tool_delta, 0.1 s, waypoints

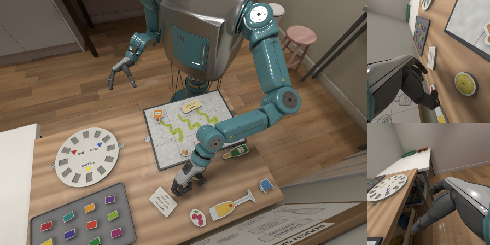R -285 632 522, 10 59 -80, -99 9 -5, 96, tips 15 -12 123, 21 106 124, 4 106 125. L 38 630 54, 25 83 -50, 90 -1 43, 36, tips 15 -12 112, 15 -82 113, 6 -44 74. Base. Camera 676, 2 89 46, 100 -2 0

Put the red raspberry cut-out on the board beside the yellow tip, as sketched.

R501501500500500500500 L453483532482499473499t500500500i500500500m500500499 B500500500
